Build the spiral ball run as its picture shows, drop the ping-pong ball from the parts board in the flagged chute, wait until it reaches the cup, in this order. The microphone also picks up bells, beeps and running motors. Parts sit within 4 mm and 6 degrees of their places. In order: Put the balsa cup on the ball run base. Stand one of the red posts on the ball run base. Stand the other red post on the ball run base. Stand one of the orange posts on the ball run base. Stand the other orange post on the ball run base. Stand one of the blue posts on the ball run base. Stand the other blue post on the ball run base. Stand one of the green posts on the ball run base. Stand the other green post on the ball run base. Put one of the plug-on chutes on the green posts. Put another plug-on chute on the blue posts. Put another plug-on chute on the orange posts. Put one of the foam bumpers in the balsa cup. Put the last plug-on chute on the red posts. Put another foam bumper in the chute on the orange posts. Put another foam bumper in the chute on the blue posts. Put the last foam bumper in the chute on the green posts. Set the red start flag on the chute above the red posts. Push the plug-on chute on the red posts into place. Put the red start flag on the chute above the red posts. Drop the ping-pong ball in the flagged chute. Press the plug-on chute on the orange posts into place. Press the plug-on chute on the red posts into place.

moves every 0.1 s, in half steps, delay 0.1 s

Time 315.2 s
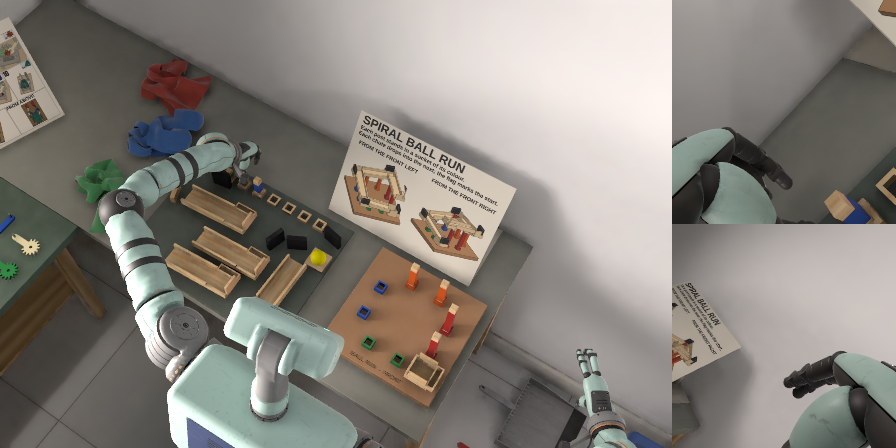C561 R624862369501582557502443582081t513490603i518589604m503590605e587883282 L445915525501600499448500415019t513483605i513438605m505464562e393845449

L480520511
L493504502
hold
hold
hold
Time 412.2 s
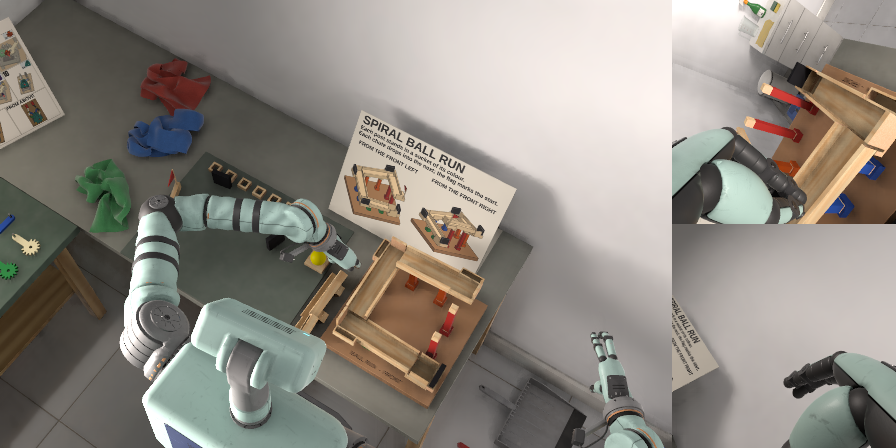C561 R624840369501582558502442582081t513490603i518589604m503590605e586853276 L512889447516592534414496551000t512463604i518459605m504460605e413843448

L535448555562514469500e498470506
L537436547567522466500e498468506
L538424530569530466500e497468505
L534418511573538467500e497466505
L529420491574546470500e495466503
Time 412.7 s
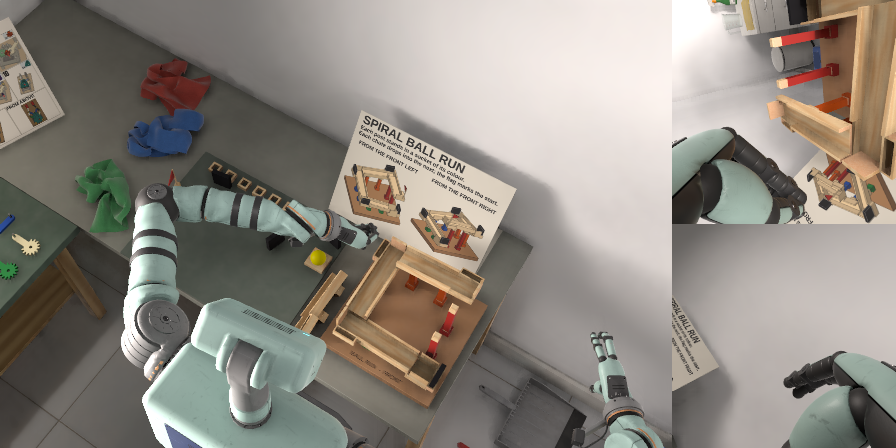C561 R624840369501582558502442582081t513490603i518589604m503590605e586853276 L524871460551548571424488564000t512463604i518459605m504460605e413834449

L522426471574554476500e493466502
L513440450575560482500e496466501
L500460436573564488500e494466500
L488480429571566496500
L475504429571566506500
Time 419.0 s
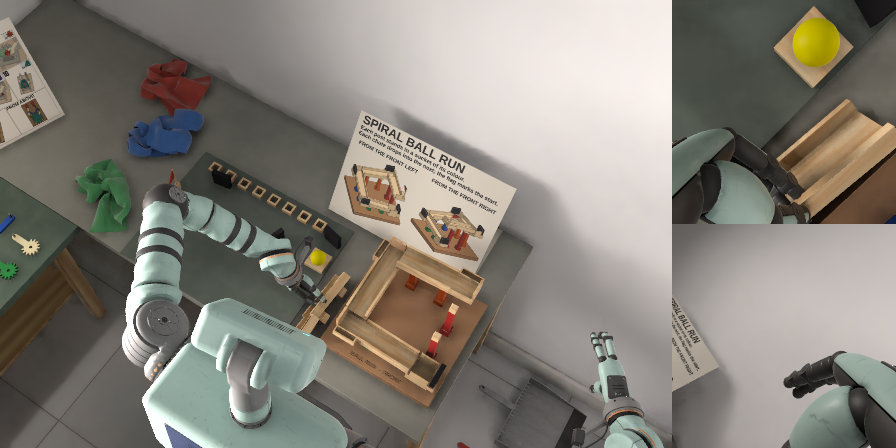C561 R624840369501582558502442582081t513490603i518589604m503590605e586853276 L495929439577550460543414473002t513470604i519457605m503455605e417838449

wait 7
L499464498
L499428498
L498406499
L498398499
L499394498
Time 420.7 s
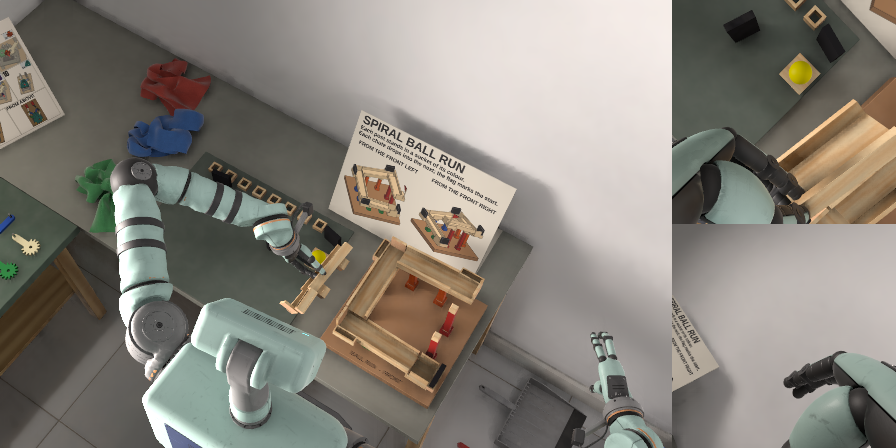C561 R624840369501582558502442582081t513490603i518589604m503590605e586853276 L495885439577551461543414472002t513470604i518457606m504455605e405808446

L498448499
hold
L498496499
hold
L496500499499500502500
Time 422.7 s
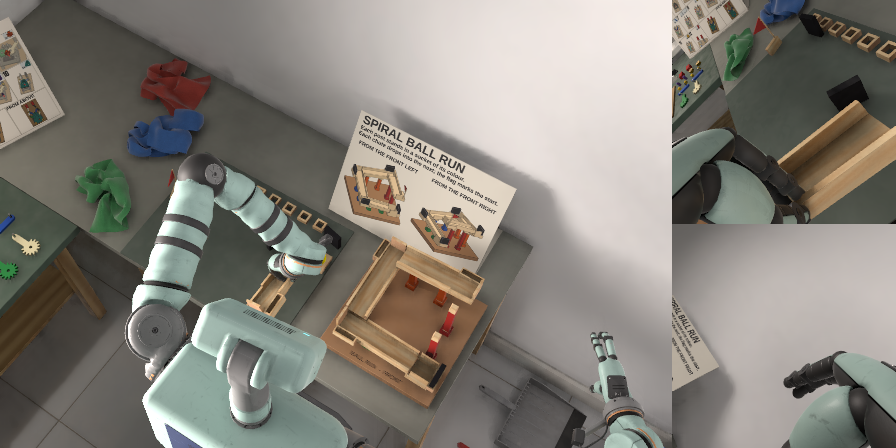C561 R624840369501582558502442582081t513490603i518589604m503590605e586853276 L475909443513599497589487457002t513470604i518457606m504455606e445810446

L477558502513496528500
L483558502509498521500
L492550500506500510500
L494526498
L496506499
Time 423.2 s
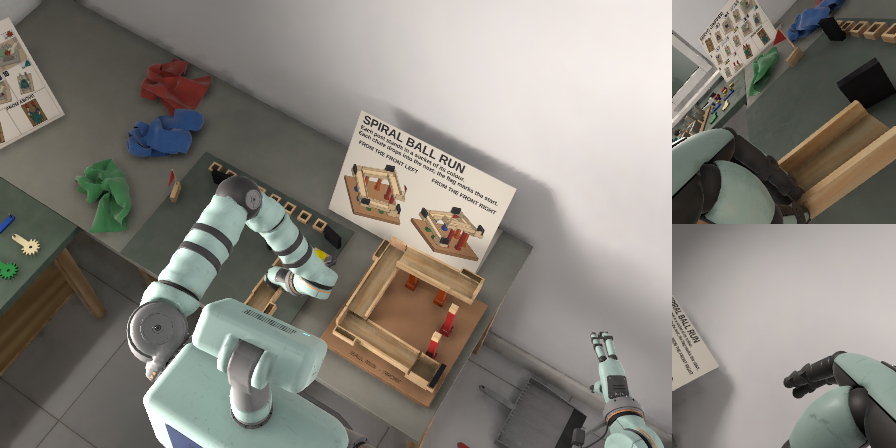C561 R624840369501582558502442582081t513490603i518589604m503590605e586853276 L471925444494600506591508458002t513470604i518457606m504455606e456823443

hold
hold
hold
Li499508497
hold
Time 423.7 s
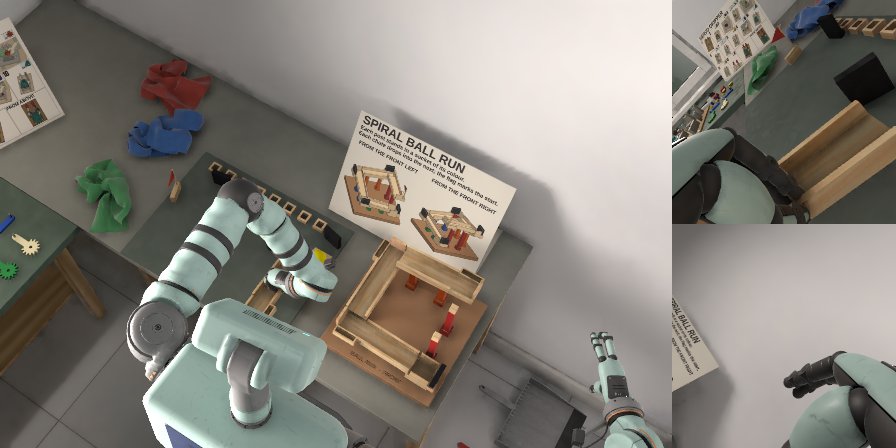C561 R624840369501582558502442582081t513490603i518589604m503590605e586853276 L471925444494600506591508458002t513470604i518457606m504455606e456823443

hold
Lt501487495
hold
hold
hold
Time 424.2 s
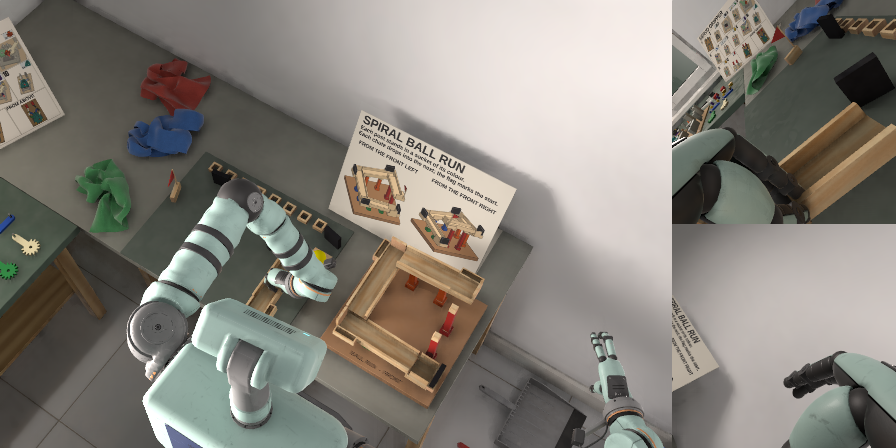C561 R624840369501582558502442582081t513490603i518589604m503590605e586853276 L471925444494600506591508458001t513469604i518456606m504454606e456823443

hold
L499500498504506509500
L499504498506510516500
L501504498505506512500
L499502498
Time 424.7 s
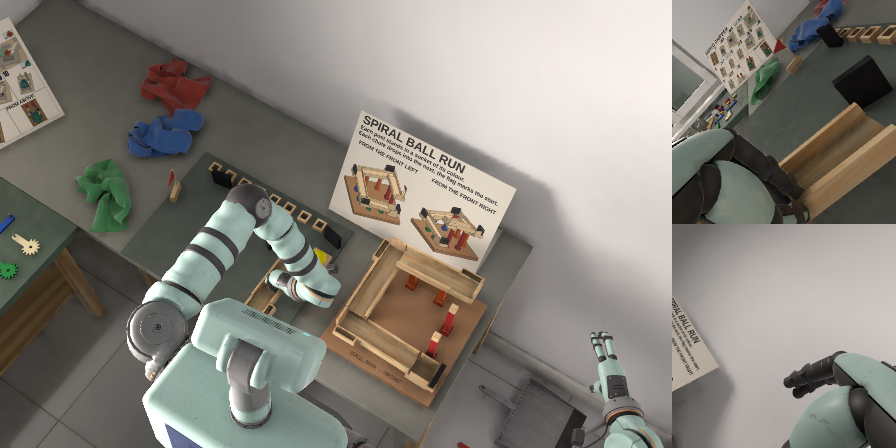C561 R624840369501582558502442582081t513490603i518589604m503590605e586853276 L471926444487599509588516455001t513469604i518456606m504454606e461825441

L496506499
L496512501
L498514501
L498512499
L499506498
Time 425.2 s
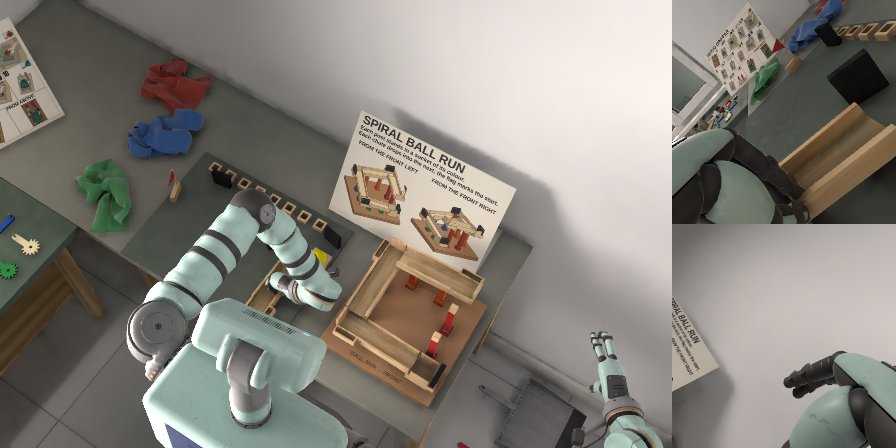C561 R624840369501582558501442582081t513490603i518589604m503590605e586853276 L471929444486599510588517455001t513469604i518456606m504454606e462828440

hold
L498498499
hold
Lt501491497i499507498m500503499
Lt500497499i500502499m500501499
L498496499t500501500i500499500m500499500
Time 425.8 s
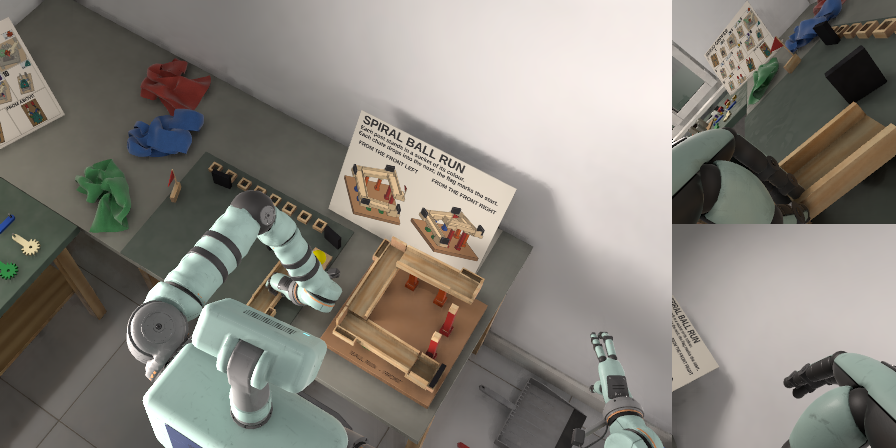C561 R624840369501582558502442582081t513490603i518589604m503590605e586853276 L471930444486599510588516455002t513469604i519456606m504454606e462828440

L498494499t500501500m500499500
Lt500502500i500498500m500498500
L498494499t500502500i500498500m500497500
L498490499t500506500i500493500m500493500
L496466499t500507500i499490499m500493499
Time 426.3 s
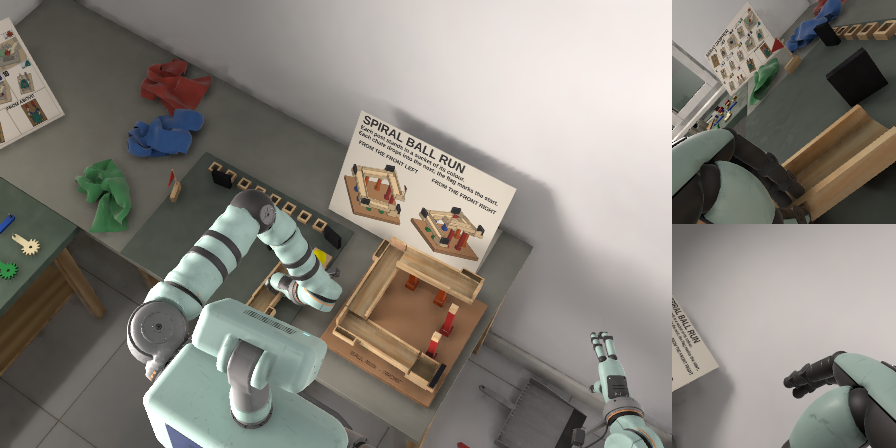C561 R624840369501582558502442582081t513490603i518589604m503590605e586853276 L471929444487599510588516455009t513473604i519452606m504450606e462827440

L496438499t500505500i499492499
L498420499t500502500
L498410499499500502500t500499500i500499500
L498406499
L498404499
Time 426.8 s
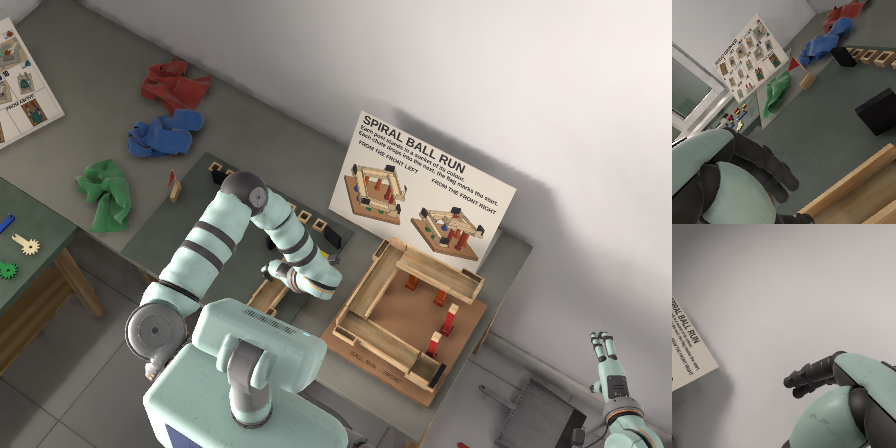C561 R624840369501582558502442582081t513490603i518589604m503590605e586853276 L471907444487599510587516454020t513477604i518445605m504445605e458808441

L498404499
L498408499
L496414499
L496426499
L498456499
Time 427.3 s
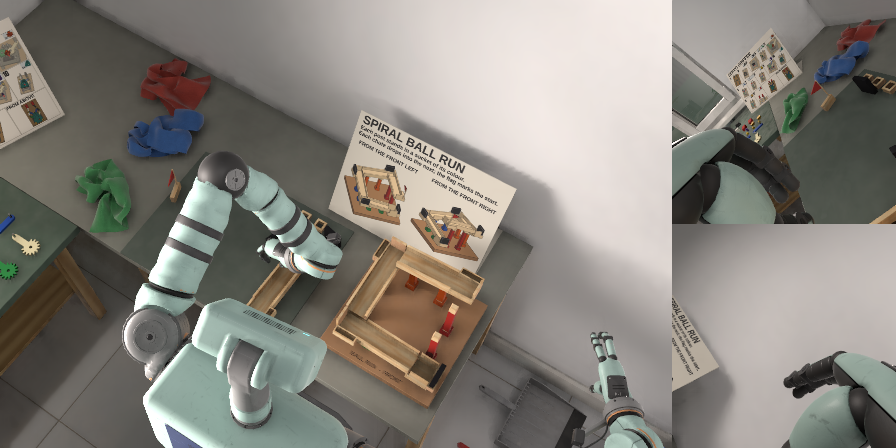C561 R624840369501582558501442582081t513490603i518589604m503590605e586853276 L471882444487599510587516454019t513476604i518445605m504445605e451788437

L498484499
hold
hold
hold
L497500497498500499500
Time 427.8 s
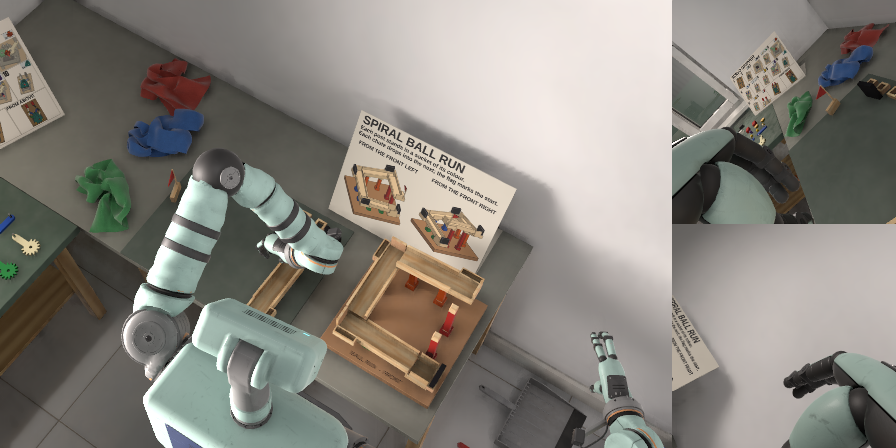C561 R624840369501582558502442582081t513490603i518589604m503590605e586853276 L471882444486599510587517455019t513476604i518445605m504445605e451787436

L497506489493496496500
L497512479485492494500
L498518468477488492500e489514512
L503522457470482488500e484512512
L508524444463478482500e477518517
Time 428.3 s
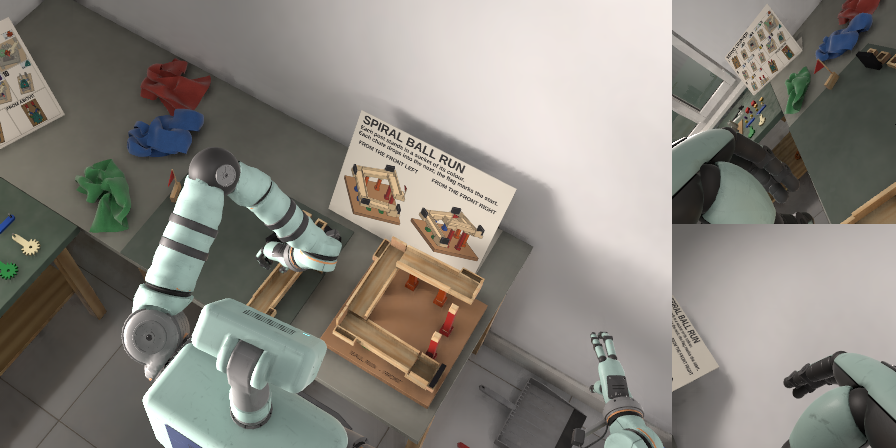C561 R624840369501582558501442582081t513490603i518589604m503590605e586853276 L471886436492599491592504461019t513476604i518445605m504445605e448790439

L515524436458474479500e470524521
L523518429453466475500e465534524
L534510424448460470500e461534523
L548500426445454465500e457536522
L562486436444446463500e451542522
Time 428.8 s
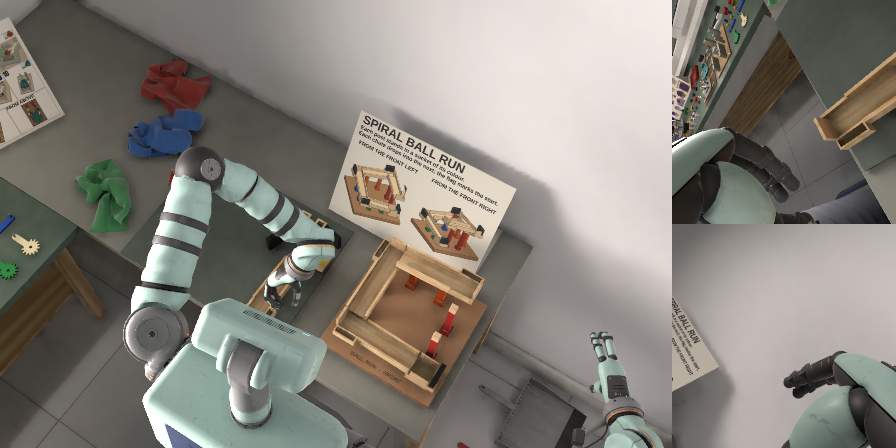C561 R624840369501582558501442582081t513490603i518589604m503590605e586853276 L481890415526584452596471500019t513476604i518445605m504445605e439798445

L575470451445438459500e441544522
L585456477447428457500e435546518
L589446509449418458500e434548514
L586440543450412460500e425544509
L574438581455404466500e422548505
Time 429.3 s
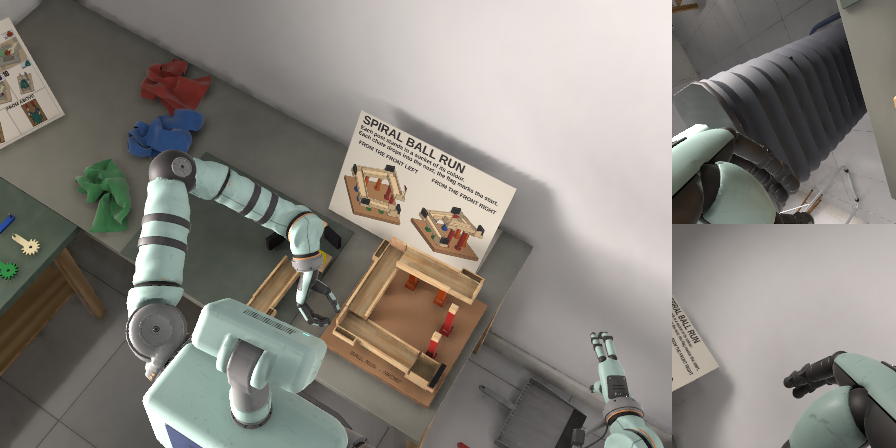C561 R624840369501582558501442582081t513490603i518589604m503590605e586853276 L507877412583539461553460574019t513476604i518445605m504445605e422809449

L555444614460400473500e426546499
L535454633462400480500e433538495
L516464638466402487500e436536492
L495478631468406496500e445534490
L473494619467414506500e447528488
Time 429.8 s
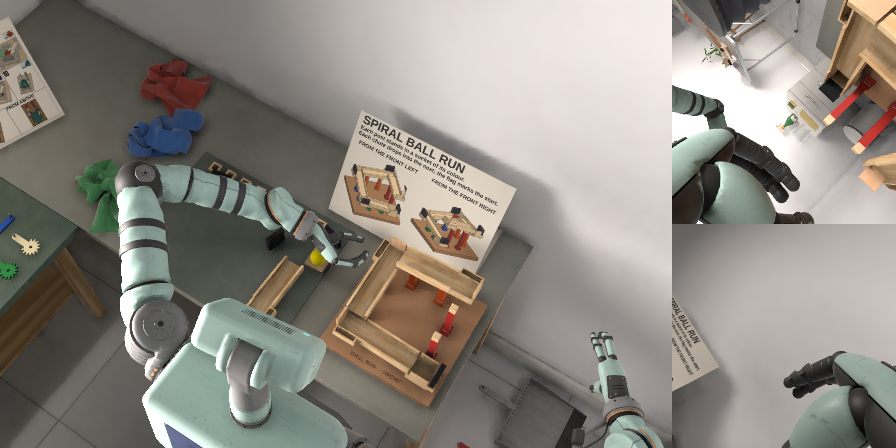C561 R624840369501582558502442582081t513490603i518589604m503590605e586853276 L517866450589526537465489593019t513476604i518445605m504445605e405818448

L450514603464422518500e450524487
L433530584462430525500e452524485
L423536558459440531500e457520485
L416544530456452534500e461518484
L414544506454462535500e463514482
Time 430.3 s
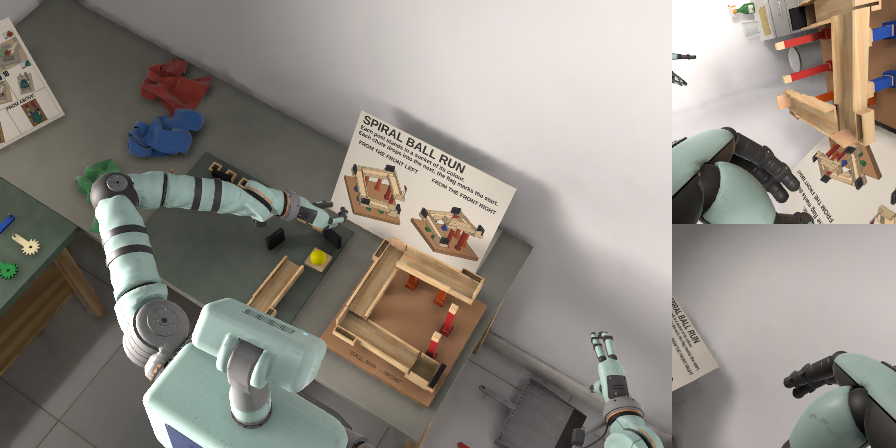C561 R624840369501582558501442582081t513490603i518589604m503590605e586853276 L498876471544564563418500557019t513476604i518445605m504445605e393822444

L415538484454472535500e465510483
L422530465454482533500e472504487
L431520455453490529500e476502488
L438508451456496526500e475504485
L444500446460502520500e479500486
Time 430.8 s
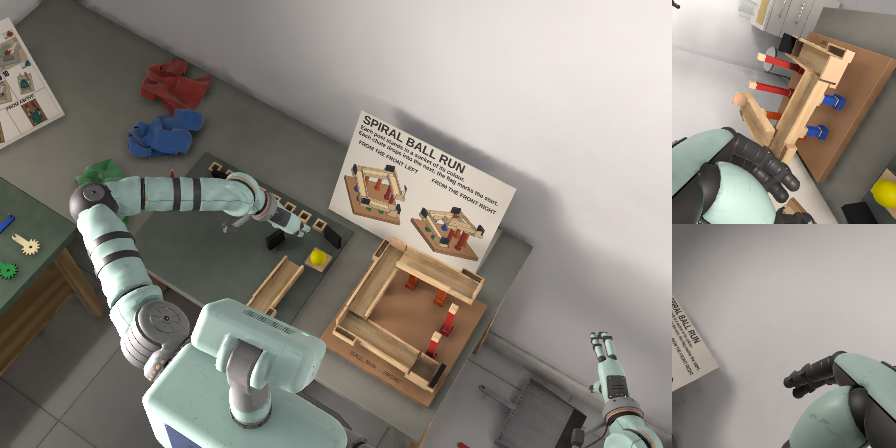C561 R624840370501582558501442582081t513490603i518589604m503590605e586853276 L477884461512594533411495545019t513476604i518445605m504445605e384824439

L452496446462504517500e484498490
L461490451468506512500e486500490
L468488456473508509500e491500494
L474488464477506508500e495502497
L482488475482506506500
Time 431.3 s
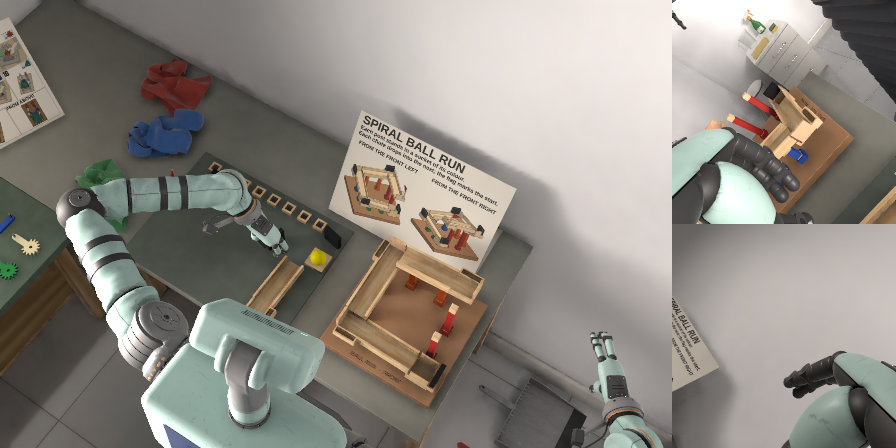C561 R624840369501582558502442582081t513490603i518589604m503590605e586854276 L466883447501600506414498551019t513476604i518445605m504445605e380823437

L486490482489504503500
L492494490494502500500
hold
hold
L498498499
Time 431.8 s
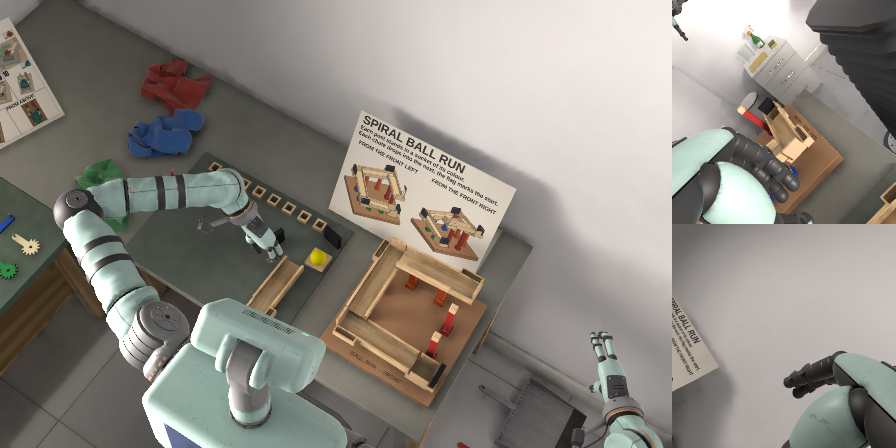C561 R624840369501582558501442582081t513490603i518589604m503590605e586853276 L465882445500600500415500552019t513476604i518445605m504445605e379823436

hold
L498506499t500505500i500496500m500496500
L499532498t500510500i500490500m500490500
L499556498t500515500i500485500m500485500
L498574499t500518500i500482500m500482500
L498584499t500519500i500482500m500482500
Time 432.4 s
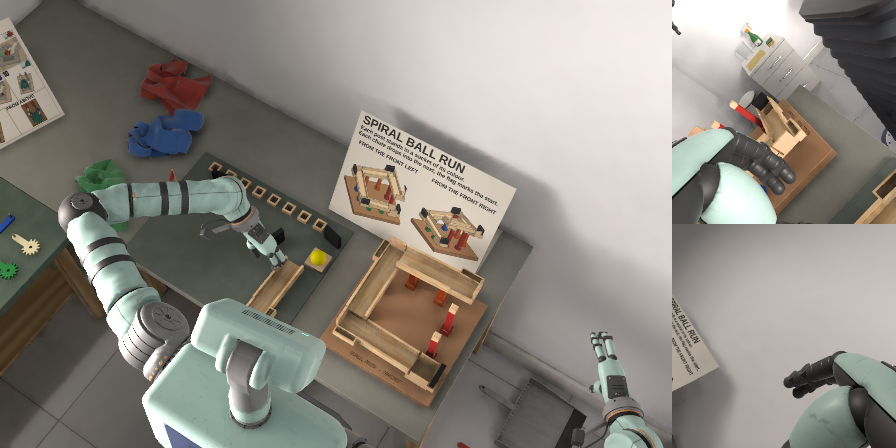C561 R624840369501582558501442582081t513490603i518589604m503590605e586853276 L465894445500600500415500552046t513489604i518431606m504431605e380829437

L498586499
L499586498502502501500
L499582498
L499576498
L498564499
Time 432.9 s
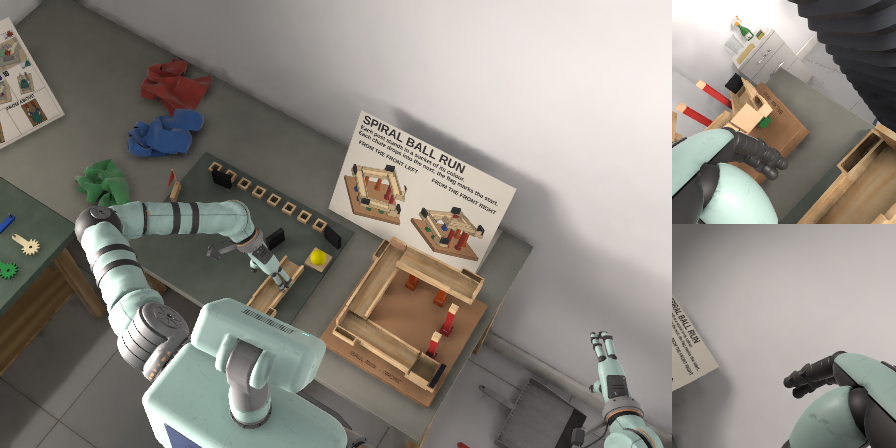C561 R624840369501582558501442582081t513490603i518589604m503590605e586853276 L465918445500600500415500553072t513503604i518419606m504419605e384844437

L498548499
L499524498
hold
L498498499500500500500
hold
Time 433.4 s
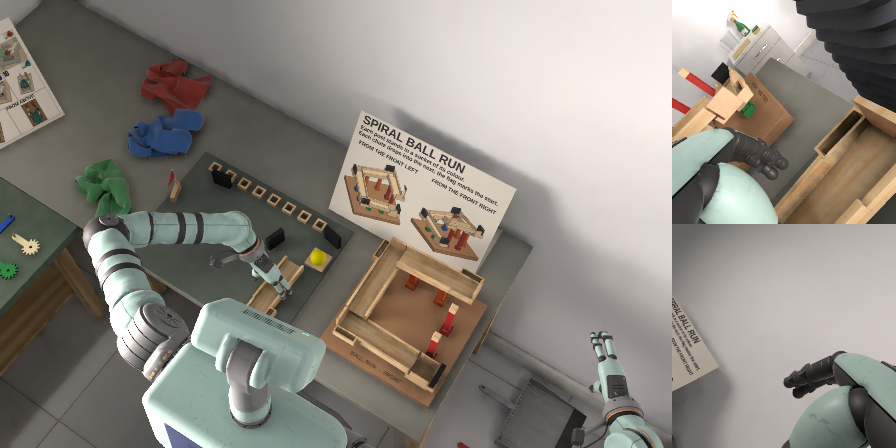C561 R624840369501582558501442582081t513490603i518589604m503590605e586853276 L465925445500600500415500553072t513503604i518419606m504419605e386848437

hold
L500506500t500495500i500503500m500504500
L500516500t500494500i500504500m500505500
L501522498t500494500i500504500m500505500
L499522498t500494500i500504500m500505500
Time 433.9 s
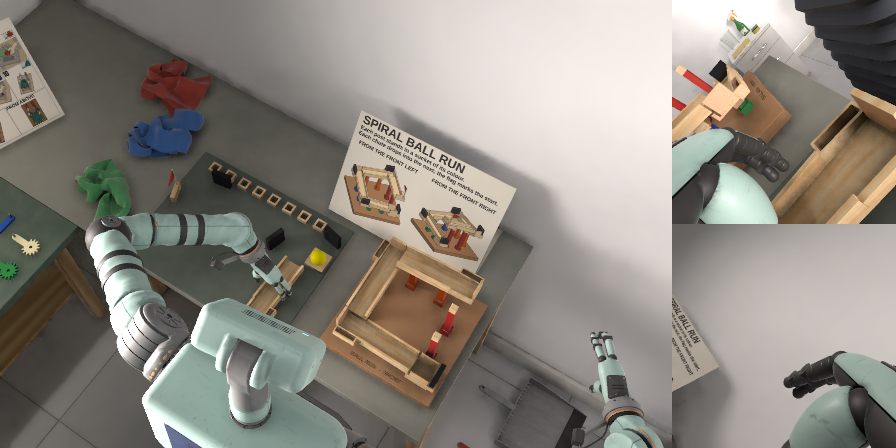C561 R624840369501582558501442582081t513490603i518589604m503590605e586853276 L465928445500600500415500553063t513498604i518422606m504423605e387851437

L498518499t500494500i500504500m500505500
L498512499t500494500i500504500m500505500
Lt500495500i500504500m500505500
Lt500500501i500504500m499500500
Li500504500
